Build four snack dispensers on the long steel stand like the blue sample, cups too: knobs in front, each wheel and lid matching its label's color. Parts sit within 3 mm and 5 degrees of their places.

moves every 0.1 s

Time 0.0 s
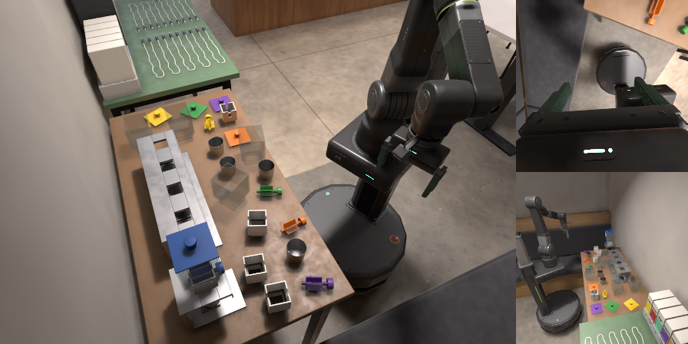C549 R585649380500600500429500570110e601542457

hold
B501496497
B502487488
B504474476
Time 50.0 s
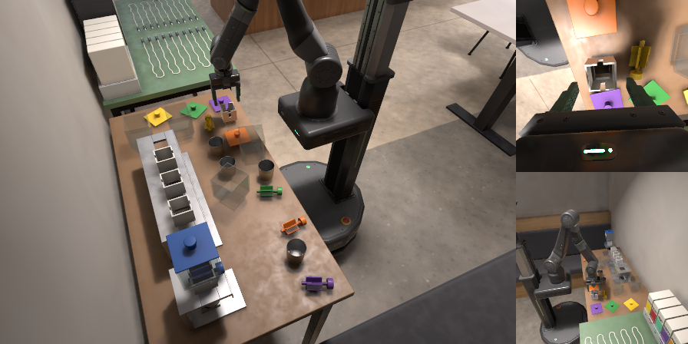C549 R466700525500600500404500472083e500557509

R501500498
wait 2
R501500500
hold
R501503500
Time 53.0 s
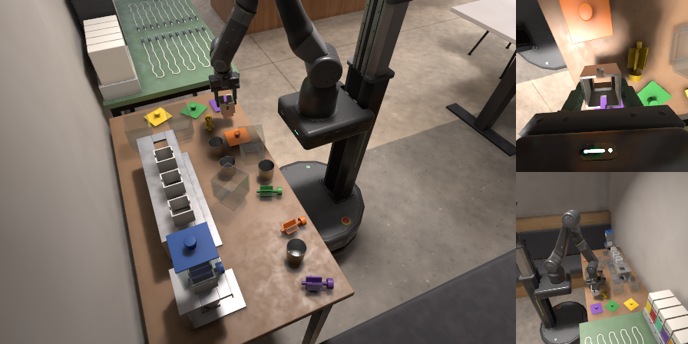C549 R465699523500600500402500479058e501556508

R487464481500517500500
R484470477500519500500
R482475475499519500500
R481479474499519500500
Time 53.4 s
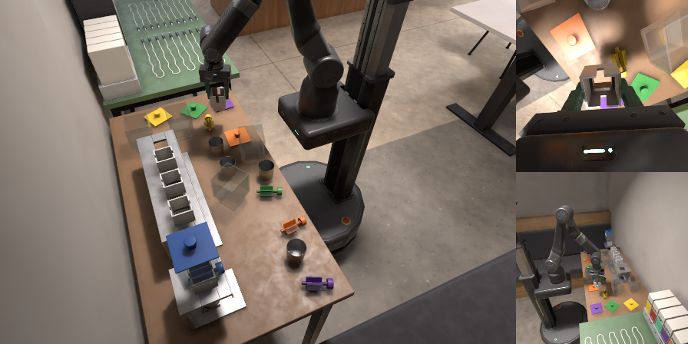C549 R459685513499600500400499506058e511551504

R480481472500519500500
R479483471500518500500
R478485471499518500500
R478487470499519500500
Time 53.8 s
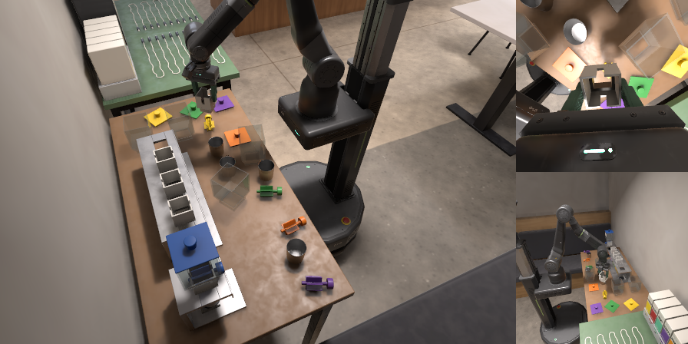C549 R449678501500600500406500533058e512551500

R478489469500519500500
R478491469500519500500
R478492470500519501500
R478493469500519501500
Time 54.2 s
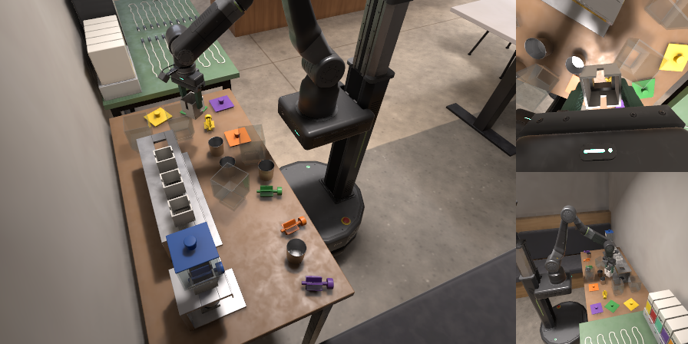C549 R439674488500600501419499559058e508554494

R477494469499518500500
R477495469499518500500
R477496469500519500500
R477497468500519500500
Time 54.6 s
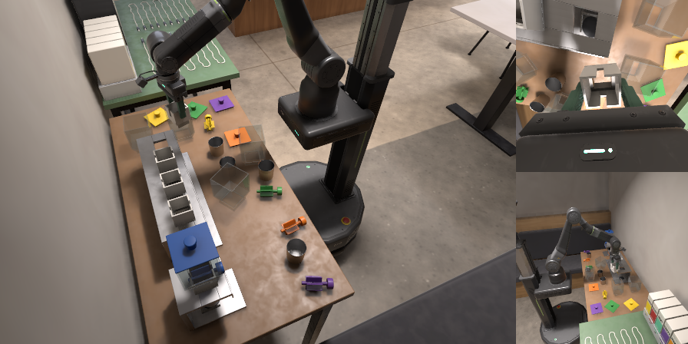C549 R428672474500600501439499579058e502558487

R477498468499518501500
R476500467499516501500
R476501468500512500500
R482504475500507500500
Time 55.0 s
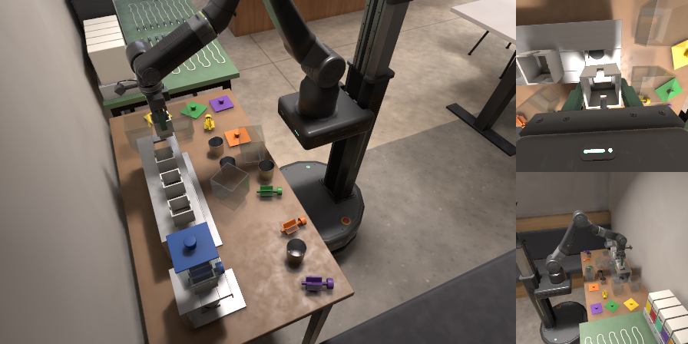C549 R418672460500600501460499591058e494565480

R489506484
R496504494
hold
hold
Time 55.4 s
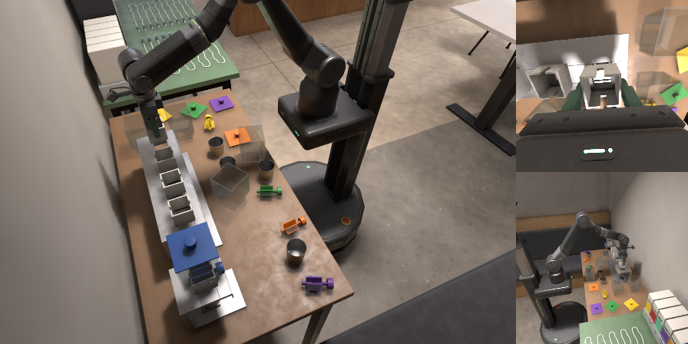C549 R414674455500600501462499592058e492568477

R501499500
R501501500
R501506500
R502512501
